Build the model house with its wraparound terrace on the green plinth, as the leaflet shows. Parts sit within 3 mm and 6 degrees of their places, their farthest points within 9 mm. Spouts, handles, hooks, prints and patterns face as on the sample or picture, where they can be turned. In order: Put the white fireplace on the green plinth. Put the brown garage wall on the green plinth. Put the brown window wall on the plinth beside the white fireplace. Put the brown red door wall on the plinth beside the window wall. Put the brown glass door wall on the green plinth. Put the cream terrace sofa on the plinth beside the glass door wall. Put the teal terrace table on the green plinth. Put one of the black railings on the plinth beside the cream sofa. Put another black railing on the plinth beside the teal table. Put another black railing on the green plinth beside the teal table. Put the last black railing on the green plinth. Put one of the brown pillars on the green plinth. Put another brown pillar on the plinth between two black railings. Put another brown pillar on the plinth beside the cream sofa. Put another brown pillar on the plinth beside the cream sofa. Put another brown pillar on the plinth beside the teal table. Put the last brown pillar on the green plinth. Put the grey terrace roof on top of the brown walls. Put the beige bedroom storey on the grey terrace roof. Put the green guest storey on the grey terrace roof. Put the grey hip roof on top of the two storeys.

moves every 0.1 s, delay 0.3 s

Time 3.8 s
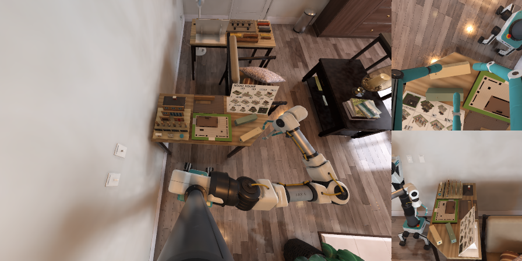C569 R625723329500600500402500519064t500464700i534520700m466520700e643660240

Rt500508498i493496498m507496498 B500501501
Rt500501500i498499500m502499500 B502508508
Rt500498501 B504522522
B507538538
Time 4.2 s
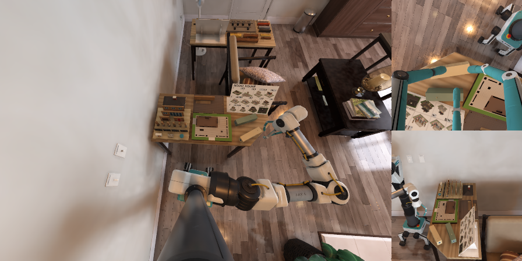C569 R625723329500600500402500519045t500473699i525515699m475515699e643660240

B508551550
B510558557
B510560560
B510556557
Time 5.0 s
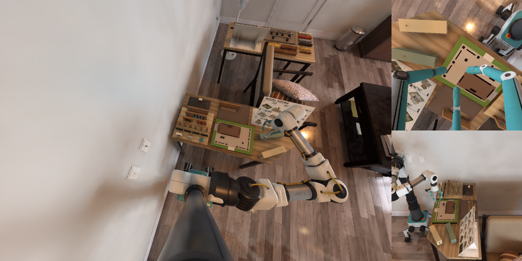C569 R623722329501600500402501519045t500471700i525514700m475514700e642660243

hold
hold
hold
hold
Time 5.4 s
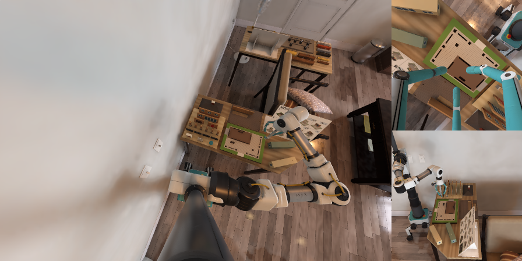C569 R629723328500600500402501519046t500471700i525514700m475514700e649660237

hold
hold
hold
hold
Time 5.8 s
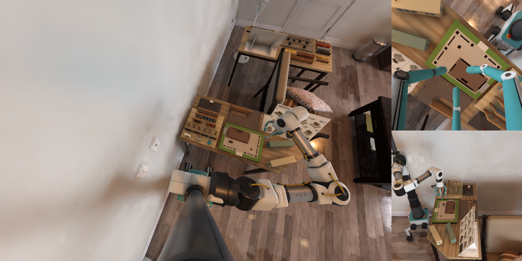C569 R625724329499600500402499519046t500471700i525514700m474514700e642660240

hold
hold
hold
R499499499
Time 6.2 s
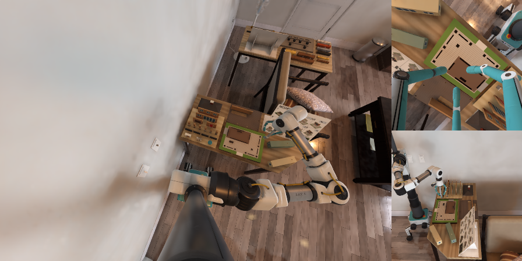C569 R625723329500600500402500519046t500471700i526514700m474514700e643660240

hold
R496500501500499500500
R489504505500497501500
R479510512501495502500
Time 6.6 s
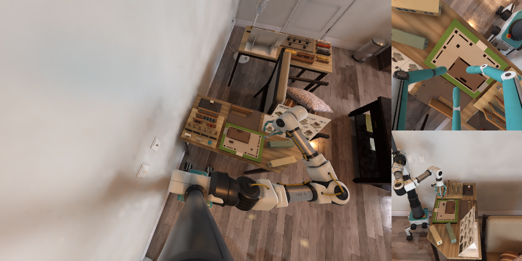C569 R625723329500600500402500519046t500471700i526514700m474514700e643660240

R467516519501491503500e498509521
R455522526501488504500e496513531
R441526531501484505500e494515539
R428530535502480506500e491518546
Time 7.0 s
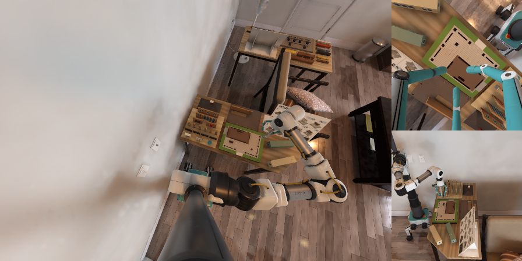C569 R619727333498600500401498513046t500471700i526514700m474514700e643662243

R416532537502477506500e487518554
R405533536502474506500e482517561
R397532534503472505500e477514566
R391531528503469504500e472510569
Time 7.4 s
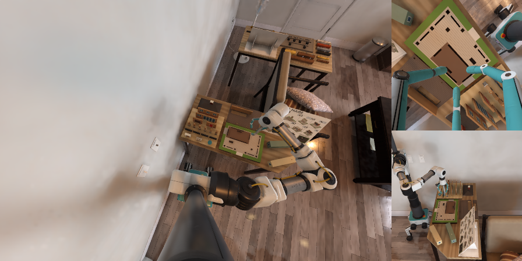C569 R597736344491600500401492492046t500471700i526514700m474514700e640668257

R387530522503467503500e467505571
R387528514503466502500e462500571
R390527506503466501500e457496569
R397526498504466499500e454491565
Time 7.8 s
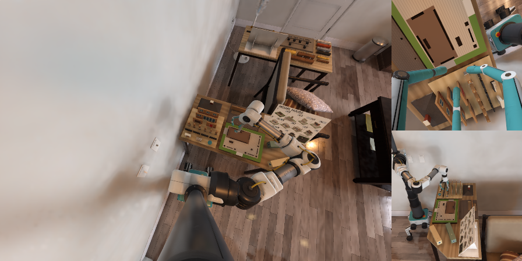C569 R564746353487599499409488460046t500471700i526514700m474514700e632671279

R406525491504467498500e452487560
R417524486504468497500e450484555
R429523483503470496500e452482548
R441521482503472495500e453481542
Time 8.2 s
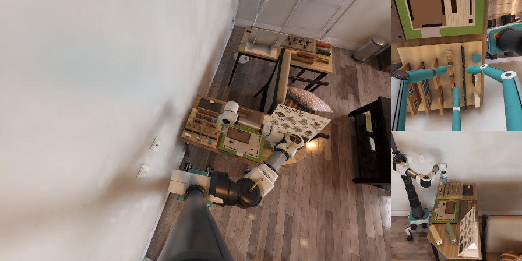C569 R533755352489599498429491430046t500471700i526514700m474514700e618669301

R453520483503475495500e456483535
R463517484502478495500e462483528
R473514486502482495500e467486522
R481511488501486496500e475487516
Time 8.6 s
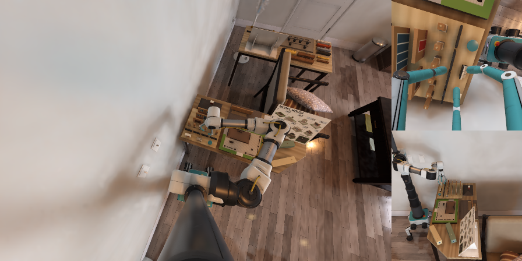C569 R517761348494600498449496414046t500471700i526514700m474514700e603664315

R487508492501491497500e484492510
Re492495505
R496501497501497499500
hold
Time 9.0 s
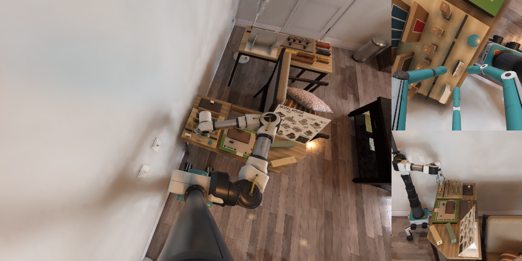C569 R511765344499600499465499406046t500471700i526514700m474514700e593660321

hold
R499499499500500500500
hold
hold
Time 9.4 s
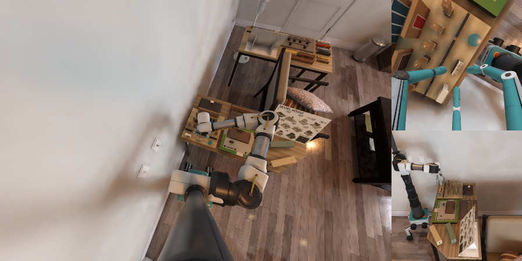C569 R510766344500600500467500406046t500471700i526514700m474514700e592659322

R493502500
R485506502
R471513504
R458519507
R449524508
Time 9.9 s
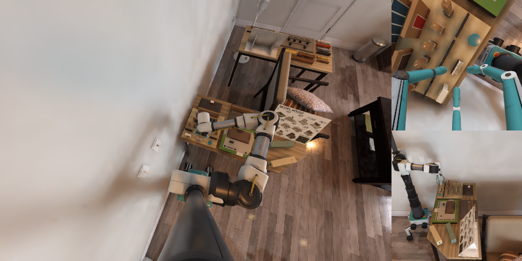C569 R509766344500600500467500406046t500471700i526514700m474514700e591660323

R444527509
R444528509
R446530508e447525509
R454529507
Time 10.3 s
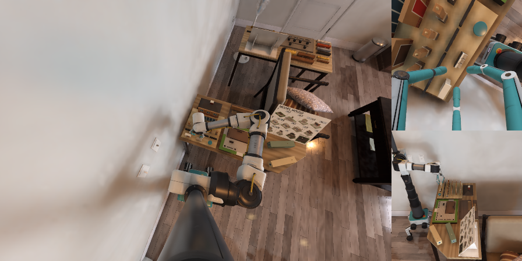C569 R498772346500600500467500406046t500471700i526514700m474514700e578666327

R464527505
R477520503
R488512501
hold
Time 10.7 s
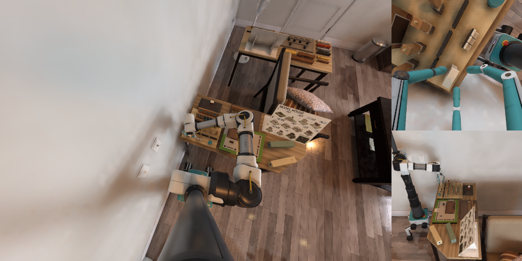C569 R482781348500600499467500406046t500471700i526514700m474514700e563674330

hold
hold
R498500499
R499506500
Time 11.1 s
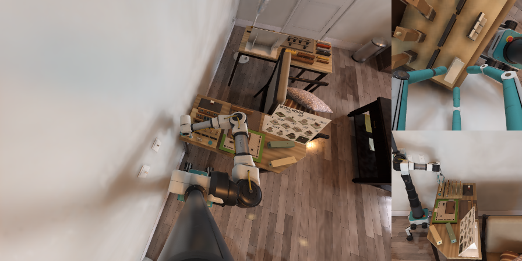C569 R479786349500600500467500406046t500471700i526514700m474514700e560676329

R499512500
R499519499
R498522499
R498523499
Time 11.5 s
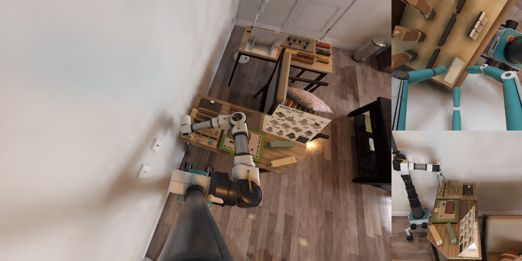C569 R478787349500600500467500406046t500471700i526514700m474514700e560677329

R499521500t500503500i497499500m503499500
R500515501t500509500i493496500m508496500
R500508502t500502499i497499499m503499499
Rt500509498i489494497m511494497
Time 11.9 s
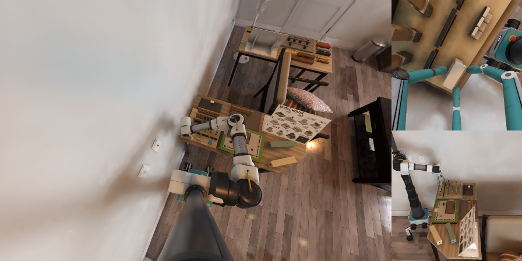C569 R478794349500600500467500406045t500472700i525514700m475514700e558681328

Rt500505500i497498500m503498500
Rt500503501i498499501
Rt500502500i498498500m502498500
Rt500510496i487492495m513492495
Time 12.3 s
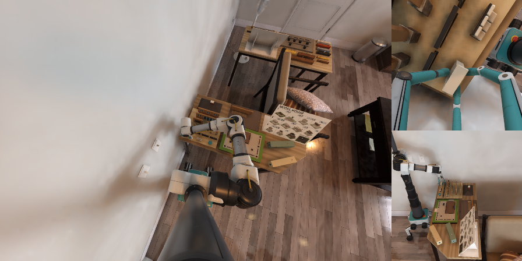C569 R478796350500600500467500406025t500481699i516509698m485509698e558683328

Rt500517493i478487491m522487491
Rt500518493m519487492
R499498499t500522493i488487495m512486495
R499493499t500520494i492487496m508487496
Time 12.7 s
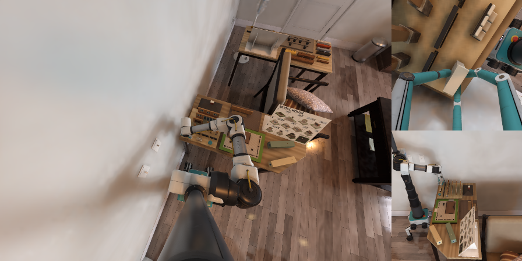C569 R478796350500600500467500406013t500482698i507508696m493508696e558683328

R499487499t500519494i493486496m507486496
R499478500t500517495i496486496m504486496
R499472500t500515495i499488497m501487497
R500476500t500515495i501489498m499489498e505484504
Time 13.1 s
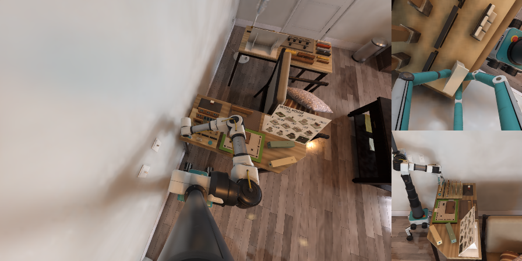C569 R478795350500600500467500406011t500482698i505507696m495507696e558682328

Rt500514496i494494497m506494497e502488503
R499493499499500500500t500514496i494494497m506494497
hold
Ri495492497m505492497
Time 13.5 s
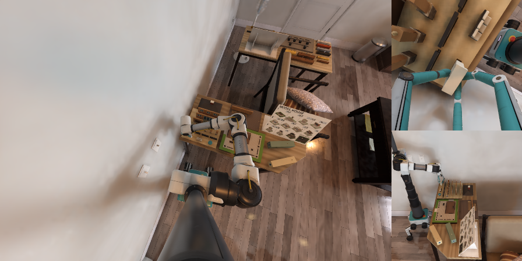C569 R479788350500600500467500406012t500481699i506506696m494506696e560678329

hold
R499497499t500512497i496493498m504492498
R500488499i497493498
R503476500m503493498
R514460501t500511497i497494498m503494498
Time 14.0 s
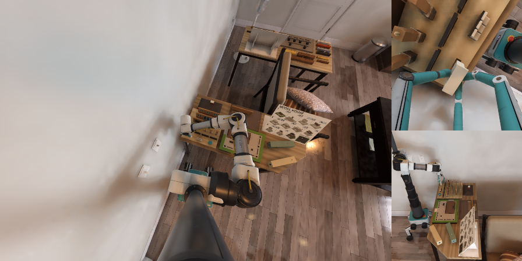C569 R478788350500600499467499406012t500481699i505507696m495507696e559677329

R527450502i498495498m502495498
R544450503t500510498i499495499
R557457503m501495499
R567470504t500510497i498495499m502494499e562471485
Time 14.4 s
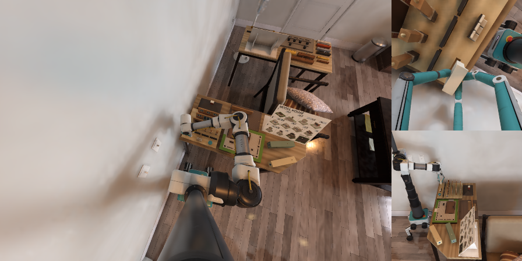C569 R481780350500600499467499406012t500481699i505507696m494507697e565671330

R572480505501500499500t500509497i499495499m501495499
R575489505t500508497i500496499m500496499
R575495505t500507498i501496500m499496500
R576498505
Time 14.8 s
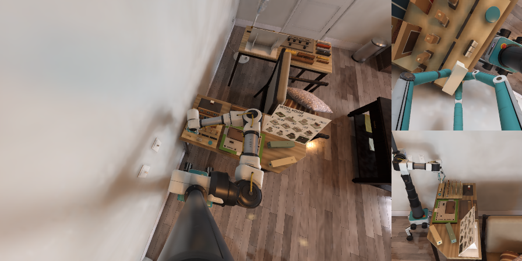C569 R498768352499600500467500406013t500481699i506508696m494508697e583662326

R576500505t500509498i498495499m502494499
R576501505t500509497e551491465
R576501505i499495499m501495499e550490462
R577501505501500499500i500496499m500496499e545491462
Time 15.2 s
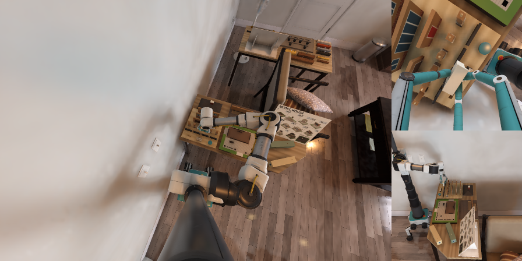C569 R521766354500600501467501406013t500481699i506508697m494508697e601658317

R576501505t500508498e543494460
R577500505e541494458
R577501505t500509498i498494499m502494499e536496460
R576502505501500500500t500510497m503494498e533496460
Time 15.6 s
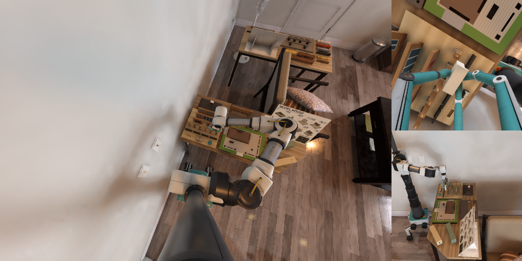C569 R544767356500600501467501406013t500481699i506508697m494508697e615656306

R575503505e528498464
R572507505t500509497i499495499m501495499e523501468
R570513504e518503473
R564520505501500499500t500508498m500495500
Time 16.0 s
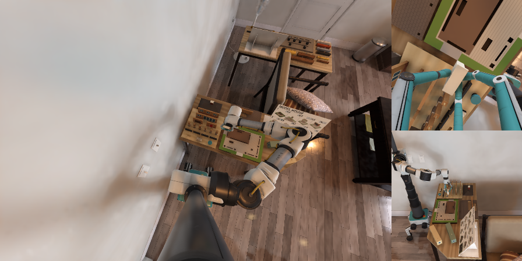C569 R568768358500600502467501406013t500481699i506508697m494508696e625655294

R558528504i500496499m500495499
R548536503
R538542502m500496499
R525543501
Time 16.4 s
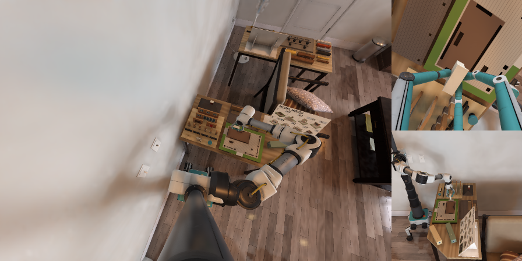C569 R589773360500600502467502406013t500481699i506508697m494508697e629657287

R514539500t500509497i499495499m501495499
R506527499
hold
Rt500510497i498494498m502494498
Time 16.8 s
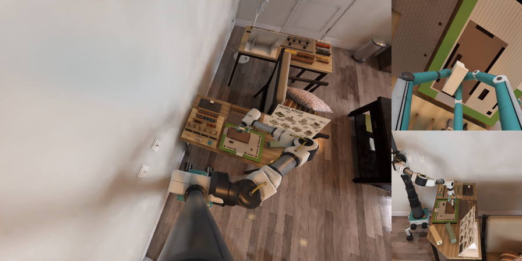C569 R601786361500600502467502406013t500481699i506508696m494508697e628663287

Ri497494498m503494498
hold
Rt500511497i497494498m504493498
hold
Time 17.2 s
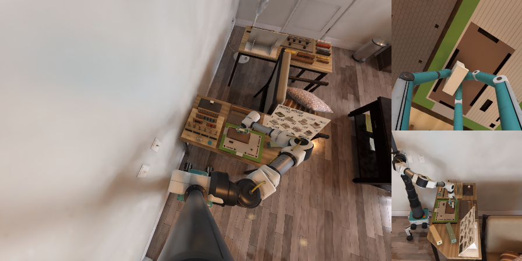C569 R602791361500600503467503406013t500482699i506508696m494508696e628665288

R499499499501500500500
R499500499502500500500
R499502499
R498504499m503494499
R498505499
R498504500
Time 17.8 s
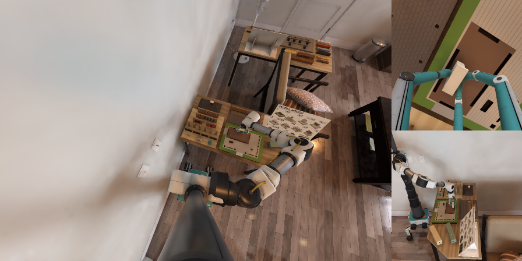C569 R602791361500600504467504406012t500482699i506508696m495508696e628666287

R499503499t500510497i498494499m502494498
R499503499t500513496i495492497m505492496e498500504
R500506499t500521492i485487492m516486491
R500509500t500528489i476482487m523482487
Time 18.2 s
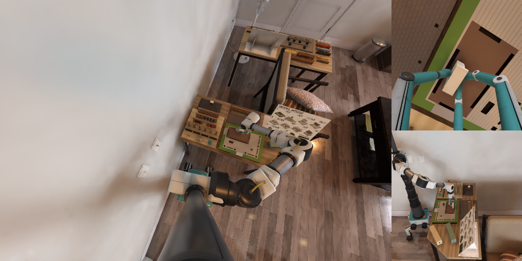C569 R602793361500600504467504406012t500482699i506508696m495508697e628667288

R500511500t500530488i475481486m525480486
R500513499t500531488i474478485m527478484
R500511499i474478484m527478484
hold
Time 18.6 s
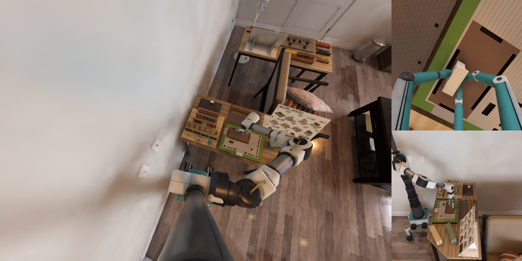C569 R602794362500600505467504406011t500483698i504508695m496508696e628666289

hold
hold
R499503499
R499499499500500500500t500523492i480483489m520483489
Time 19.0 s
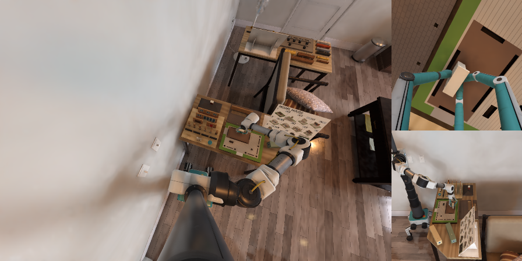C569 R603795363500600505467505406011t500484698i504509695m496509695e628667290

Rt500508498i493494497m507494497
Rt500499500i501500500m499500500
R498499499t500499500i501501500m499501500
Rt500498500i501500500m499500500
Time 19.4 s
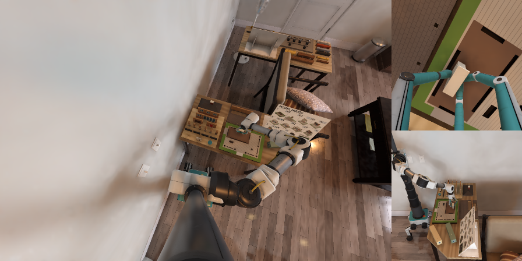C569 R603795362500600505467505406012t500483698i504510696m496509696e628667289

Rt500498500i501500500m499500500
Rt500494500i507502501m493502501
Rt500489501i518506502m481506502
Ri518505502m482505502
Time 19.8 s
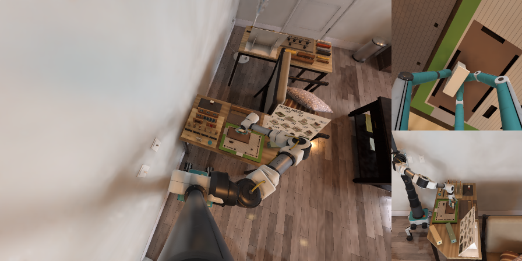C569 R602795362500600505467505406017t500481698i506511696m494511696e627667289

Ri511502502m489502502
Ri504500501m496500501
Rt500500501i502500501
Ri501500501
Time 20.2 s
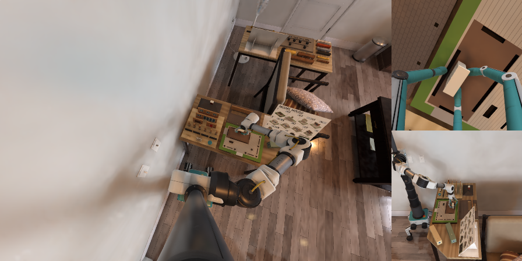C569 R602795362500600505467505406046t500470699i524516698m475516699e627667289

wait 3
R498493497
R498485495
R498473495
R497465496500501500500
R494464498500504500500
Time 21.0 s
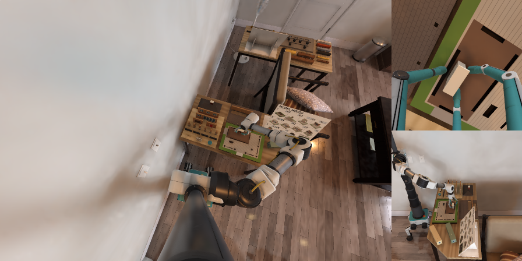C569 R602794361500600505467505406048t500470700i526516700m474515699e628666288

R489467501500509501500t500503500i497498500m501499501
R478475505499518501500t500506500i496497500m503498501e497490507
R468480509499528501500t500506500i496497500m504497500
R458486512499536501500t500501500i499499500m501499500
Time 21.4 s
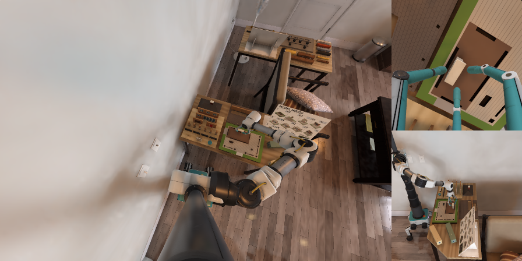C569 R601784361500600505464505407046t500471700i525515700m474515699e630662285

R453489513499541502500t500505498i493496498m507496498
R451492513499543502500t500501500i498499500m502499500
R451493513500544502500
R450495513499544502500t500498501e479505527
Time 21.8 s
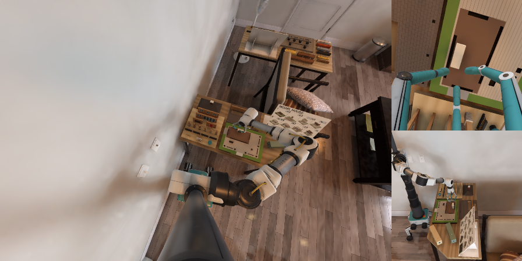C569 R590778364500600504436503424035t500477699i521512699m479512699e627660290

R450495514500544501500
R451495514499545501500
R451495514500545501500
R451495514500545502500
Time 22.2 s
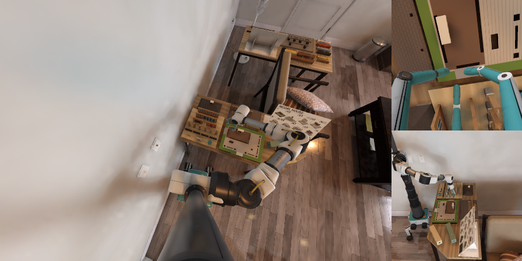C569 R575777368500600503408501461034t500477700i520511700m480512700e621662298

R450496513500544502500
R450496513500544502500e472507525
R450496513499544501500e470507525
R450495513499544501500
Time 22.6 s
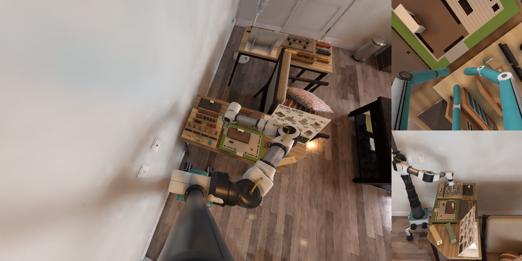C569 R561776372500600503400500507034t500477700i520511700m480512700e614665306

R451495513499545501500
R451495514500545501500
R451496514500545501500
R450495514500544501500e465508520
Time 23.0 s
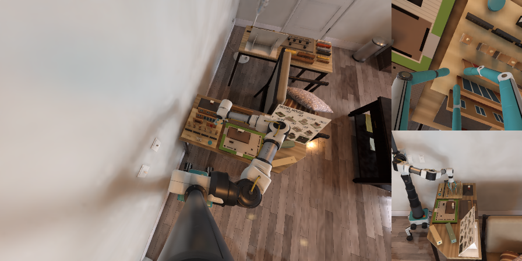C569 R546775376500600502414499551034t500477700i520511700m480512700e604667313

R451496513500544501500
R451496513500544500500
R451496513499544500500
R452497513499543500500
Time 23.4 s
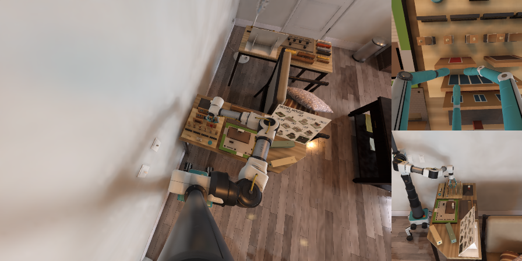C569 R530774381500600501452499588034t500477700i520511700m480512700e594670320

R453497513500542500500e459508514
R455500512500540500500e461508511
R457502511500538500500e460508510
R464507509500532500500
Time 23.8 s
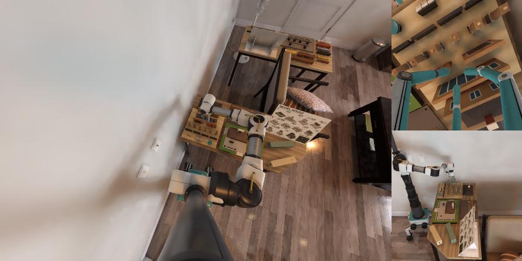C569 R515773385500600500496500600034t500477700i520511700m480512700e581673325

R472510507500524500500
R483509504500515500500
hold
hold
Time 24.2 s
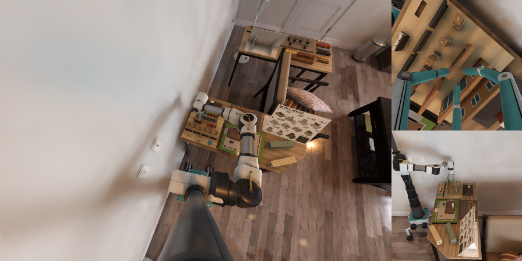C569 R506775388500600499527500596034t500477700i520511700m480512700e570676327

hold
hold
R499507499501500500500
R499516499
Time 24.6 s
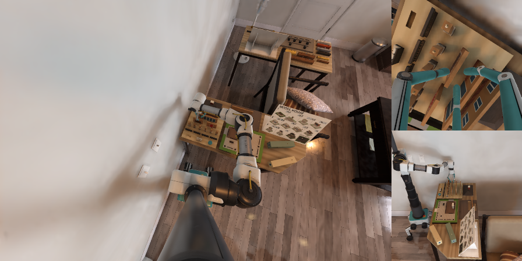C569 R504777389500600499533501594034t500477700i520511700m480512700e567677328

R500523499
R499525498t500503500i497499500m502499500
R499518498t500509500i493496500m507496500
R499510498t500502500i498499500m502499500
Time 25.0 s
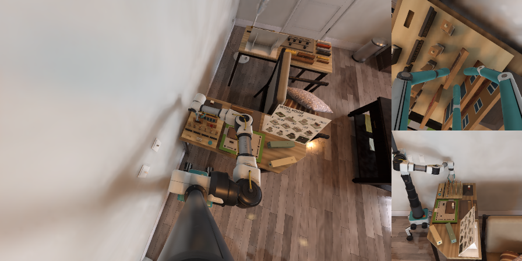C569 R504780389500600500533500594034t500477700i520511700m480512700e567679327

Rt500507498i491495497m509495497
Rt500503500i498499500m502499500
Rt500504501i497498501m503498501
Rt500498500i499499501m501499501
